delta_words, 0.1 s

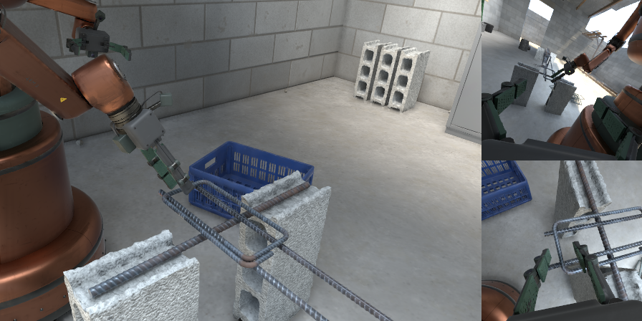R -113 450 733, 48 87 12, 65 -26 -71, 52. L -387 287 1167, 51 7 -86, -84 -18 -52, 138. Camera 888, 3 47 88, 100 -6 0

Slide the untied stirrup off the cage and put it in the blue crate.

R right 11 down 27 away 5 tipaway 0 L right 0
